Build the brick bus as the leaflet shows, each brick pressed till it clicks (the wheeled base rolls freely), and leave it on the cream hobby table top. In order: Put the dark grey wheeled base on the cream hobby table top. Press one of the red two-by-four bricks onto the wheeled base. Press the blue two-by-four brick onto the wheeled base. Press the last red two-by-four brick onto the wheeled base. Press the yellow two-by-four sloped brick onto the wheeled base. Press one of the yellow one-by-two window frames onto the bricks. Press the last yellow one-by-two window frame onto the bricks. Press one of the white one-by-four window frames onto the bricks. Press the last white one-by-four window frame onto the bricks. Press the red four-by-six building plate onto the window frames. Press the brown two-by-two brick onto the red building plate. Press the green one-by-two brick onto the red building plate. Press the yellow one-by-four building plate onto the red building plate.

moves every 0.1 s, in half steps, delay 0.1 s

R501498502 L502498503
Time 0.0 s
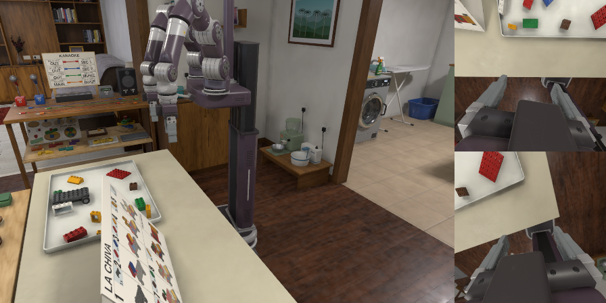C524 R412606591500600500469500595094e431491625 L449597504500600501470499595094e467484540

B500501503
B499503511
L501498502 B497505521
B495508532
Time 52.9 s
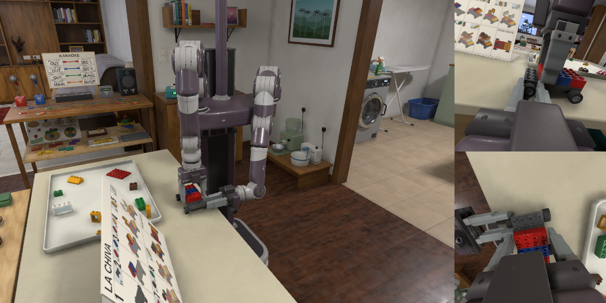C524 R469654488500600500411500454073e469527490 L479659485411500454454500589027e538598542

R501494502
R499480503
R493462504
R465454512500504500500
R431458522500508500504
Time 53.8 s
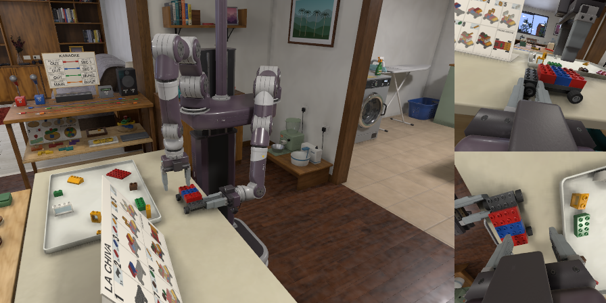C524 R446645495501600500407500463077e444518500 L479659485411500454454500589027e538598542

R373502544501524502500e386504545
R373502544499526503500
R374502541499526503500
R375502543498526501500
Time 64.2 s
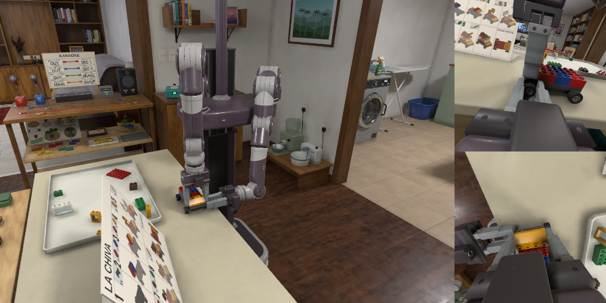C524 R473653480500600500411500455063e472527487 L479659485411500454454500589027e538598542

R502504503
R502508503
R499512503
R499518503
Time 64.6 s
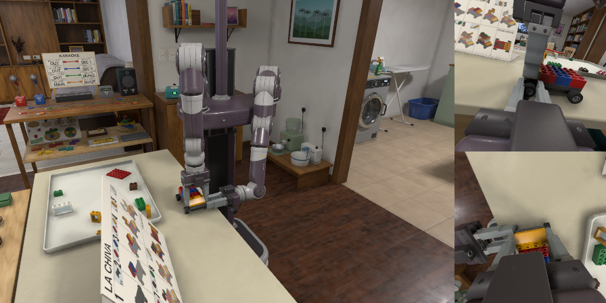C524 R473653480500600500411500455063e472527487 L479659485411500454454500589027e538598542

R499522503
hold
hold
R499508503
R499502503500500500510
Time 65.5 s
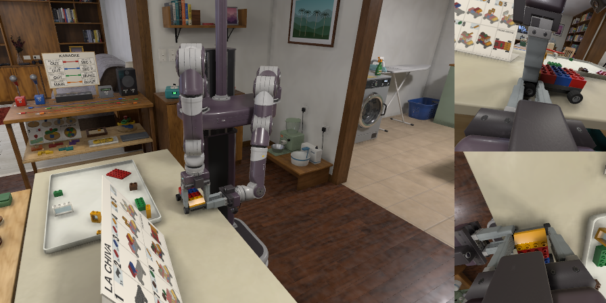C524 R472654480500600500411500455073e472528487 L479659485411500454454500589027e538598542

R501478502
R493462500
R465452495500504500500e467456508
R435456489500510500473
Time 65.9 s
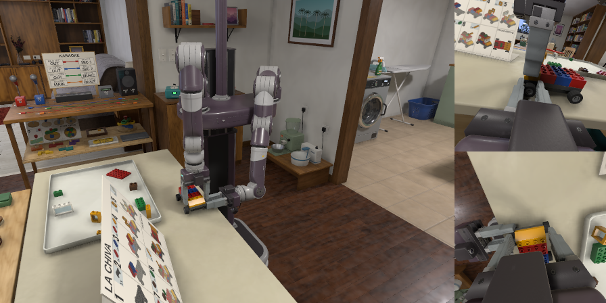C524 R471649480500600500411500455073e469522489 L479659485411500454454500589027e538598542

R401472482500516500500
R380492479500522500500
R371498476500528500500
R369500477501532502500
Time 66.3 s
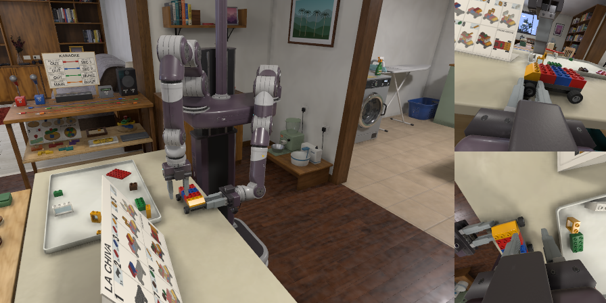C524 R450645476501600500406500466046e450520490 L479659485411500454454500589027e538598543

R368500475501532502500
R369500477501534502500
R369500477499534503500
R367500478499532503500
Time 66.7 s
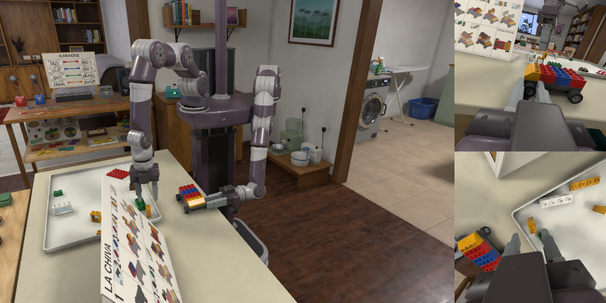C524 R424645470501600500401501490046e433524493 L479659485411500454454500589027e538598543

R368500475499530503500
R371500476499528503500
R385502479499522503500
R402506484499516503500
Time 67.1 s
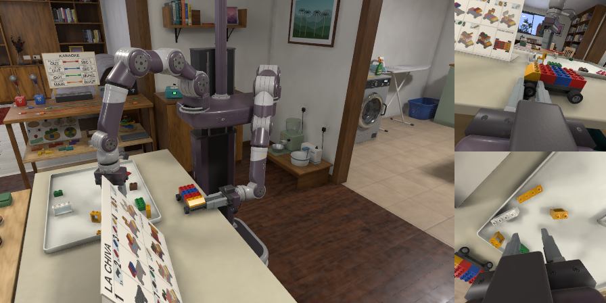C524 R400645465501600500400501508046e422529496 L479659485411500454454500589027e538598543

R435516489499510503500
R465522495
R487516499
hold
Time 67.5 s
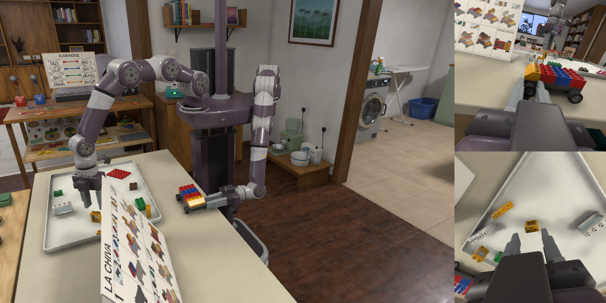C524 R385649463501600500401501516046e415539497 L479659485411500454454500589027e538598543

hold
R501498502
hold
hold
R501518502
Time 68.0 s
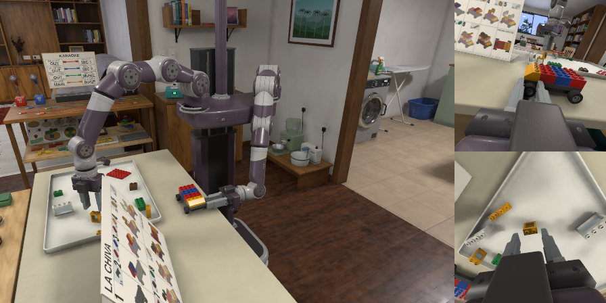C524 R385649462500600500401500516046e415539497 L479659485411500454454500589027e538598543

R502536499500502500500
R503542501
R500534500
R501520502
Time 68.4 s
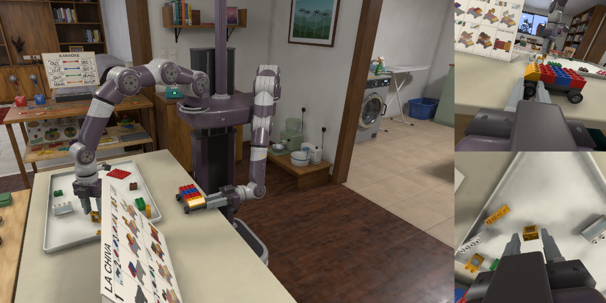C524 R385655462500600500401500517046e415545496 L479659485411500454454500589027e538598543

R501508502
hold
hold
R501496502500500500460
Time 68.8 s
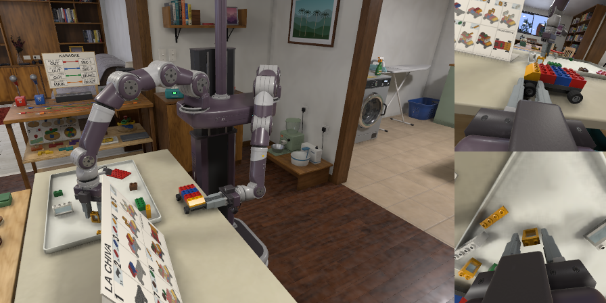C524 R385658462500600500401500517046e414547495 L479659485411500454454500589027e538598543

R501496502500500500460
R501498502500500500469
R499498503
hold
hold
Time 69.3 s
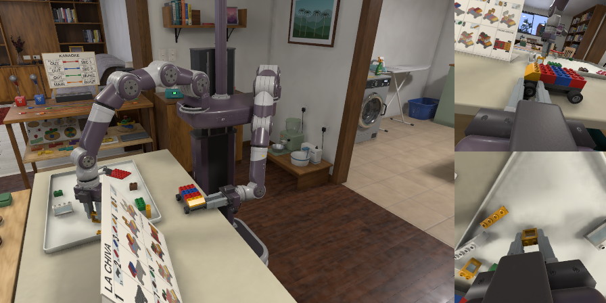C524 R385658462500600500401500517031e414547495 L479659485411500454454500589027e538598543

hold
R501480502
R503458501
R511430505500502500500
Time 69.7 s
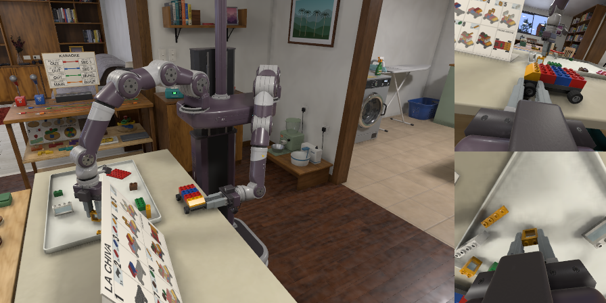C524 R385654462500600500401500517031e415544496 L479659485411500454454500589027e538598543

R525418512500504500500
R562434528500516500500
R600462541502528499500
R621480551501538497500
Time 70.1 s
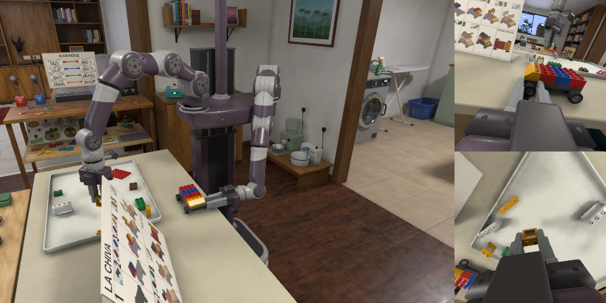C524 R393642466499600499403499524031e419531498 L479659485411500454454500589027e538598543

R625486553501544497500
R625490553501550497500
R625492553501554497500
R625492553501554497500
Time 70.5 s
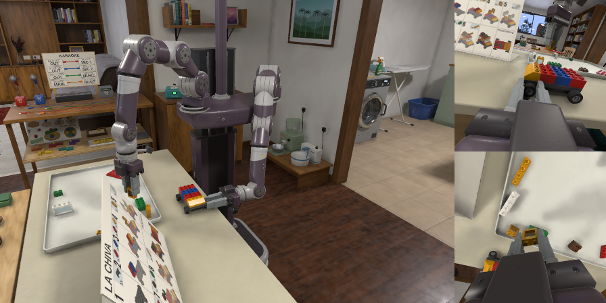C524 R422640477499600499419500558031e434517498 L479659485411500454454500589027e538598543

R625492553501552497500
R627494552501548497500
R621496551502544499500
R609500547502536499500e578496486
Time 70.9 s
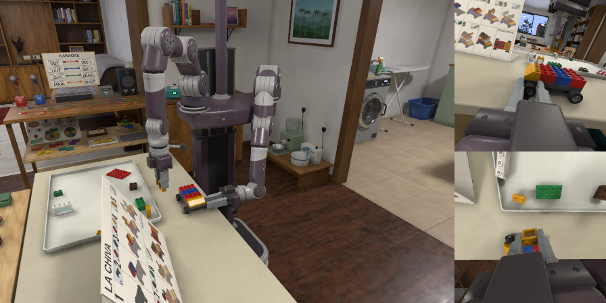C524 R447639488500600499444500583031e449512496 L479659485411500454454500589027e538598543

R589504536502526499500e572504493
R562512524501516497500e549514494
R534520515e526522485
R516516509
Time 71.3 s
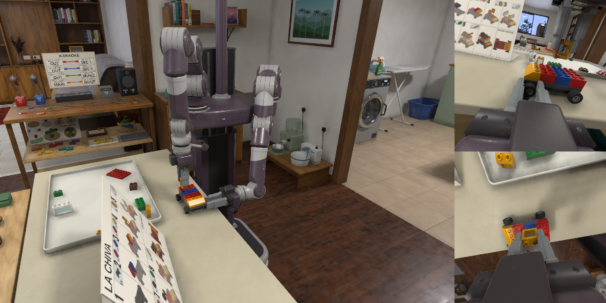C524 R461641493500600500455500589031e461515494 L479659485411500454454500589027e538598543

hold
hold
hold
hold
R497506499
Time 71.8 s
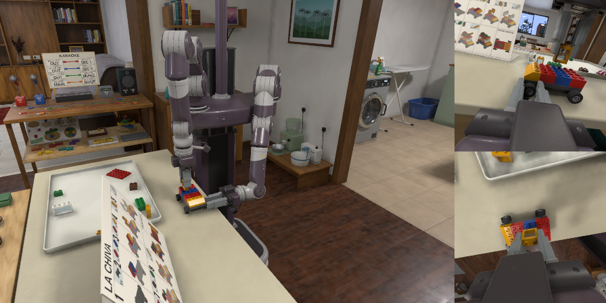C524 R461642493500600500455500589031e461515493 L479659485411500454454500589027e538598543

R494514499
R493516500
R493512500
R494508499
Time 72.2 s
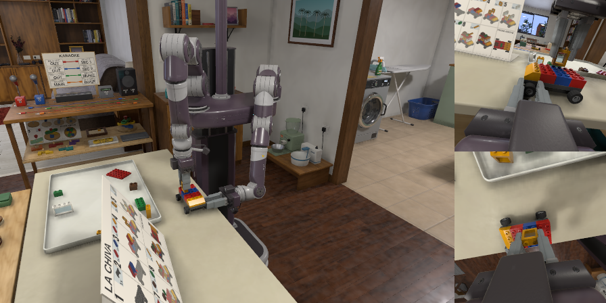C524 R460645493500600500455500589031e460518492 L479659485411500454454500589027e538598543

R497504502
hold
R498500504
R501500504
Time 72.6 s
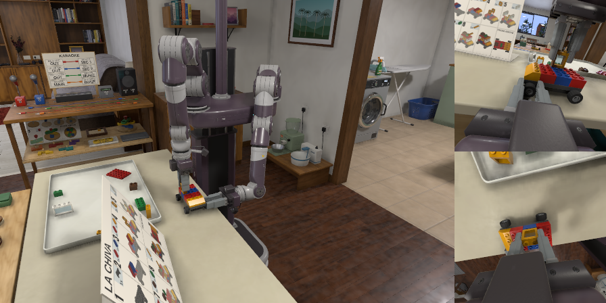C524 R460646493501600500455500589031e459519491 L479659485411500454454500589027e538598543

R503500505
R504500502
R506500501
R503500498
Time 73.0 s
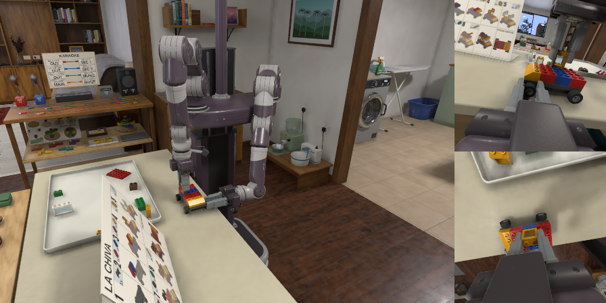C524 R460646493500600500455500589031e460519491 L479659485411500455455500589027e538598543

R501500497
R499500498
R496500501
R498504501
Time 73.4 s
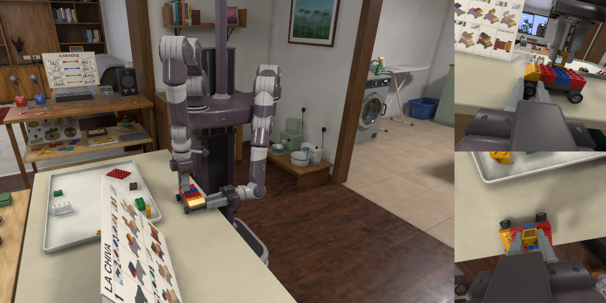C524 R460646493500600501455500589031e459519491 L479659485411500454454500589027e538598543

R499506503
R501508502
R501508502
hold
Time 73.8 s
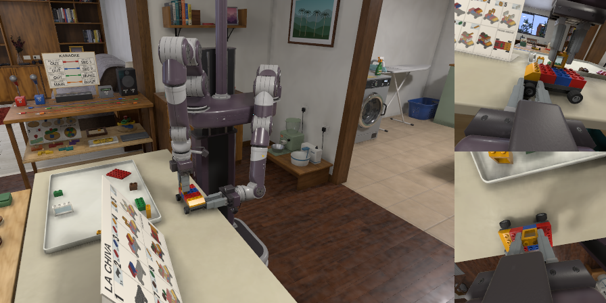C524 R460647493500600500455500589031e459520491 L479659485411500454454500589027e538599543

hold
R501504502
R501500502500500500510
hold
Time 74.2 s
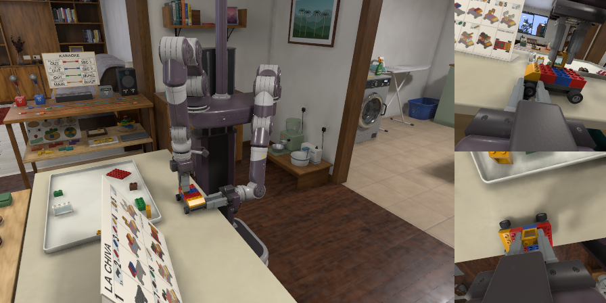C524 R460647493500600500455500589031e459520491 L479659485411500454454500589027e538598543

R501498502
hold
R501494502
R501482502
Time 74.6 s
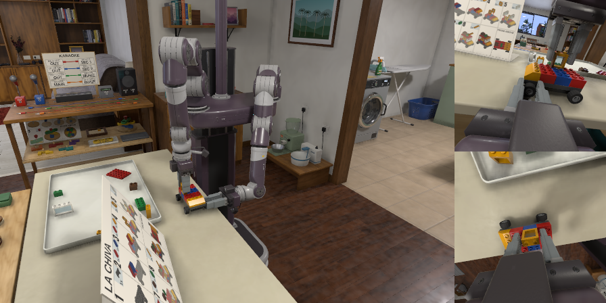C524 R460647493500600500455500589041e459520491 L479659485411500454454500589027e538598543

R498466501
R484452491500502500500
R464450476500506500500
R438476455500512500500
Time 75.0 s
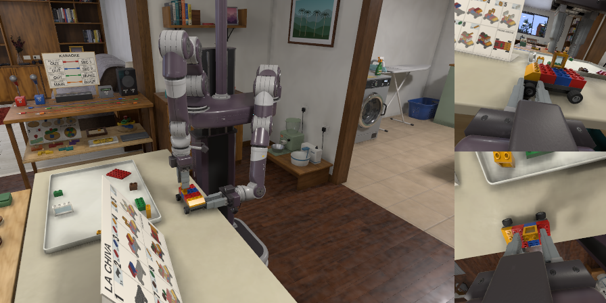C524 R458639491500600500455500590041e457511495 L479659485411500454454500589027e538598543

R417506438500520500504
R408522431500524500500
R409524433500524500500
R422532444499518503500
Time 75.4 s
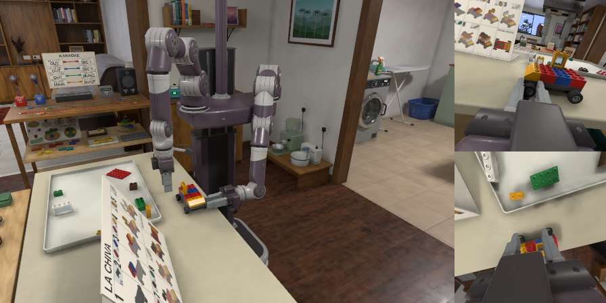C524 R441640478501600500468500595045e444516493 L479659485411500454454500589027e538598543

R441538458499512503500
R466538477
R484532491498504501500
R494518499
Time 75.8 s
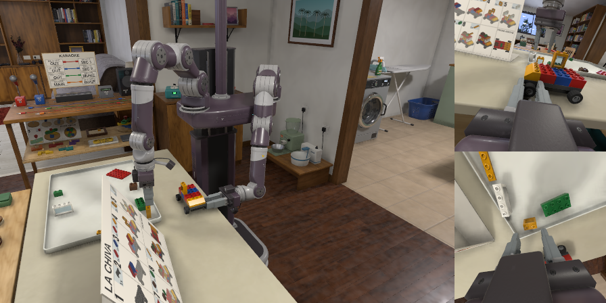C524 R431648471500600501475499597045e439525490 L479659485411500454454500589027e538598543

R498504501498500501500
hold
R501498502
hold
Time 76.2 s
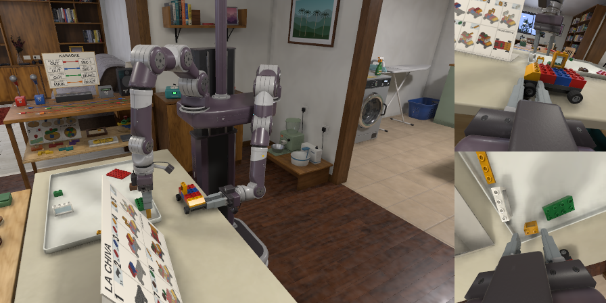C524 R430649470500600500476500597045e439526490 L479659485411500454454500589027e538598543

hold
R498516504
R494532506
R496538505
R499532503
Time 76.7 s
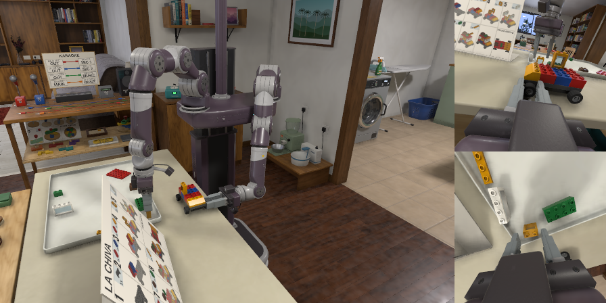C524 R429654471500600500476500597045e437531488 L479659485411500454454500589027e538598543

R501520502
R501508502
hold
hold
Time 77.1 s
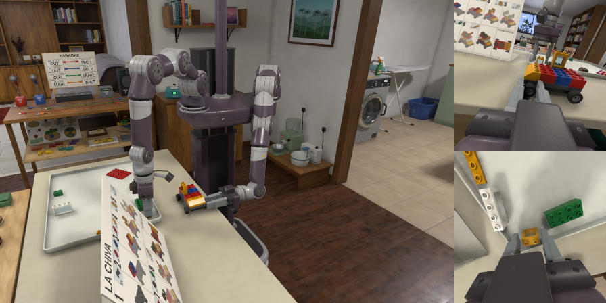C524 R430658471500600500476500597045e437534488 L479659485411500454454500589027e538598543

R500498500500498500460
R501498502500498500460
R499498503500500500466
hold
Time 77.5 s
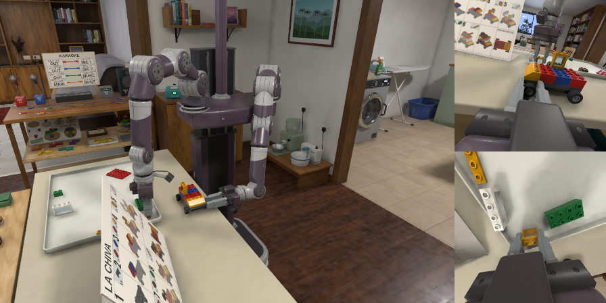C524 R430658471500600500475500597031e437534488 L479659485411500454454500589027e538598543

hold
hold
R501478502
R504454502
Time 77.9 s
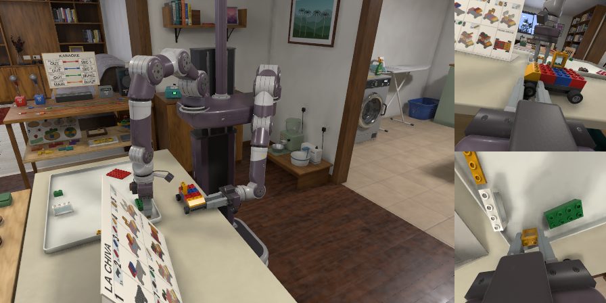C524 R429658471500600501475500597031e437534488 L479659485411500454454500589027e538598543

R511426509
R524414518500498500500
R557424539500492500500
R591446560502486499500
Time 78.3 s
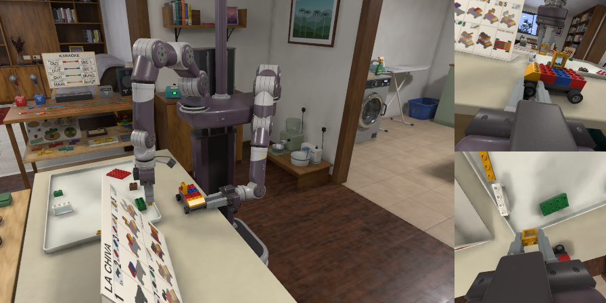C524 R435641474499600499473501596031e443517493 L479659485411500454454500589027e538598543

R611462572502480499500
R615466577502480499500e581458527
R615468577502480499500
R609476576502482499500
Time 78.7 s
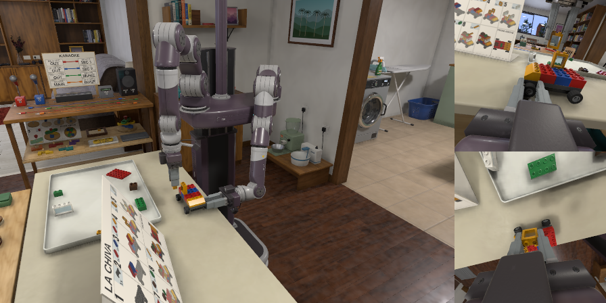C524 R458634489500600499460501592031e459508499 L479659485411500454454500589027e538598543

R588506564503488501500
R564536546
R536546524501498497500
R512540511
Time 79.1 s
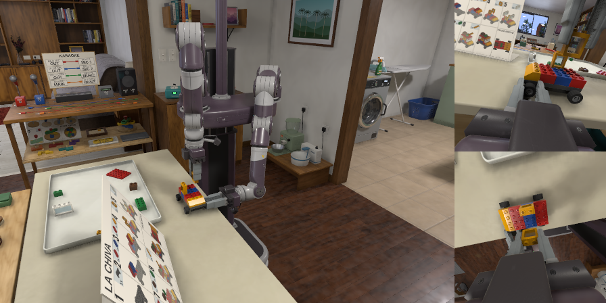C524 R472639498499600500455499589031e472512498 L479659485411500454454500589027e538598543

R501524504
hold
hold
hold
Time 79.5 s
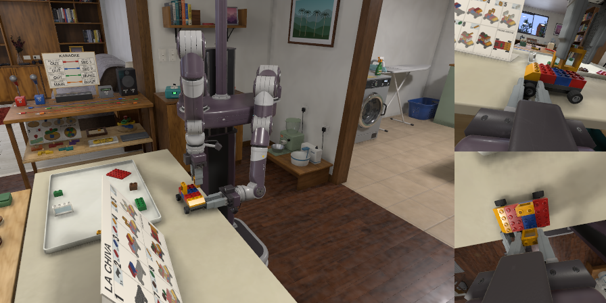C524 R472642499500600500455500589031e472515496 L479659485411500454454500589027e538598543

hold
R498506501
R496514501
R493516500
R493512500
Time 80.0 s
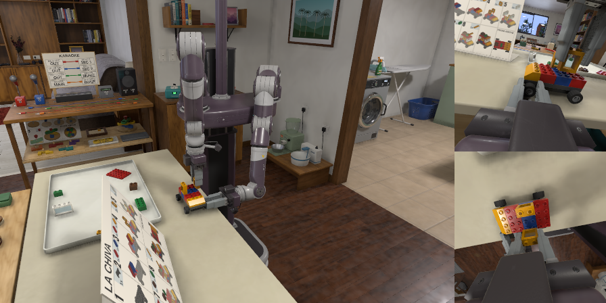C524 R471644498500600500455500589031e471518494 L479659485411500454454500589027e538598543

R496508501
R498504501
R498502504
R499502506
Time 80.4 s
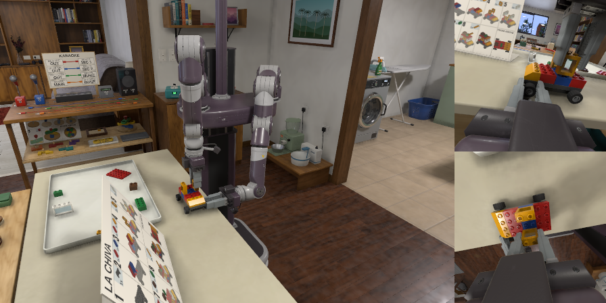C524 R470645498500600500455500589031e470519494 L479659485411500454454500589027e538598543

R502502506
R504502507
R506500501
hold
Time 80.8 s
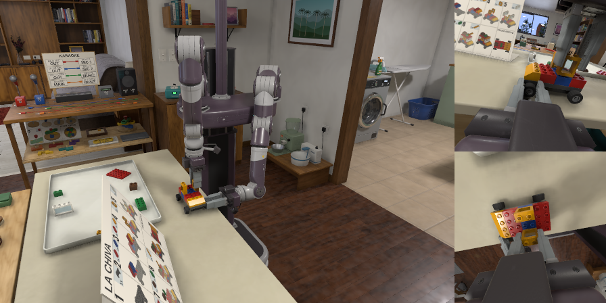C524 R470646498500600500455500589031e471519494 L479659485411500454454500589027e538598543

R503500498
R501500497
R499500498
R497500499
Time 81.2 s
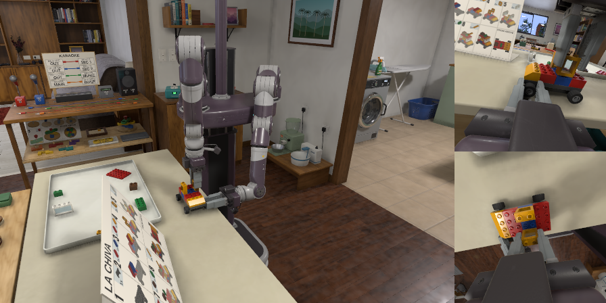C524 R470646498500600501455499589031e471519493 L479659485411500454454500589027e538598543

R500504500
R501506502
R501508502
R501508502
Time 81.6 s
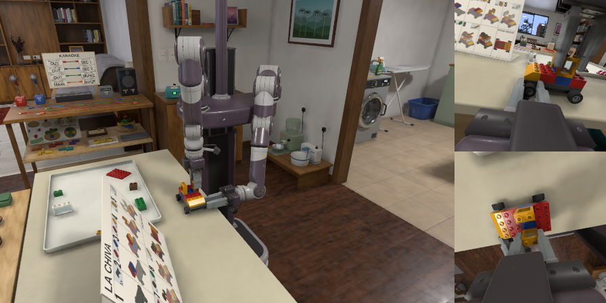C524 R470646498500600500455500589031e471520493 L479659485411500454454500589027e538598543

hold
hold
R501504502
R501500502500500500510
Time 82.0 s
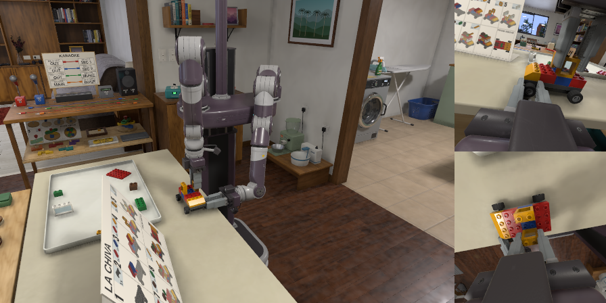C524 R470646498500600500455500589031e471520493 L479659485411500454454500589027e538598543

R501498502
hold
hold
hold
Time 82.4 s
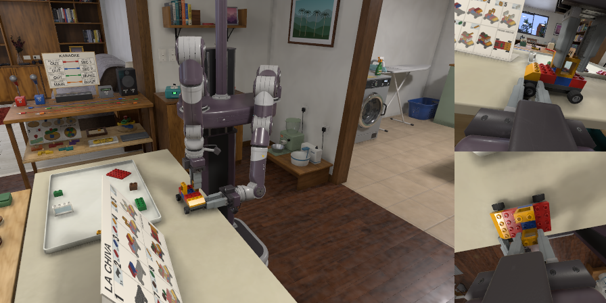C524 R470646498500600500455500589031e471520493 L479659485411500454454500589027e538598543

hold
R501496502
R501480502
R498462501500498500500
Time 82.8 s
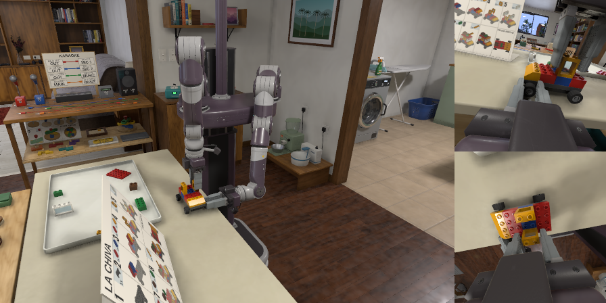C524 R471645498500600500455500589041e471518494 L479659485411500454454500589027e538598543

R481446489500492500500
R460442469500482500500
R431462448500464500500e436466497 Le499500498
R411488432500446500536e423496486
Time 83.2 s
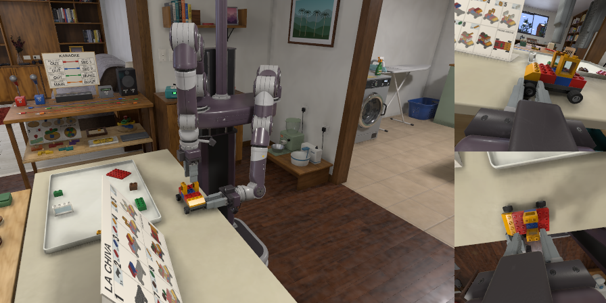C524 R463635492500600500443500582041e463508498 L479659485411500454454500589027e538598542

R398508424500432500500e424520484
R398514424500422500500e427530489
R397516422500418500500e431534486
R398522427499418503500e436542480
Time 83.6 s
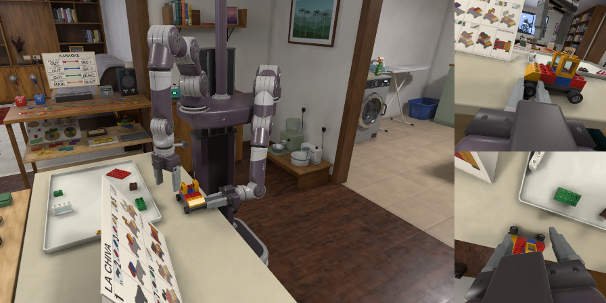C524 R442638476501600500409501542077e447514495 L479659485411500454454500589027e538598542

R398526427499422503500
R400526427499428503500
R410526435498442501500
R426528446497458502500
